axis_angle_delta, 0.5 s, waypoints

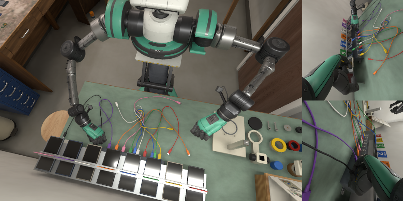R 601 -233 41, 67 -1 -74, 2 100 0, 1, tips 17 35 106, 19 57 108, 7 45 63, -10 43 56, -22 42 51. L 482 281 230, 33 15 -93, -42 91 0, 14, tips 17 -26 106, 17 -68 108, 6 -44 75, -10 -40 66, -21 -39 60. Base. Camera 672 90 909, -41 -9 -91, -20 98 0

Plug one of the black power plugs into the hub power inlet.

right position: 0.1 0.0 0.0; rotation: -0.14 0.00 -0.99 0.1; gripper: 0.0; thumb: 0.0 0.1 -0.1; index: 0.0 -0.2 -0.1; middle: 0.0 0.0 0.0; ring: 0.0 0.0 0.0; little: 0.1 -0.1 0.1
left position: 0.0 0.0 0.0; gripper: 1.5; thumb: -0.1 0.1 0.0; index: 0.0 0.0 0.0; middle: 0.0 0.0 -0.1; ring: 0.0 0.0 -0.1; little: 0.0 -0.1 -0.1
base: 0.0 0.0 0.0
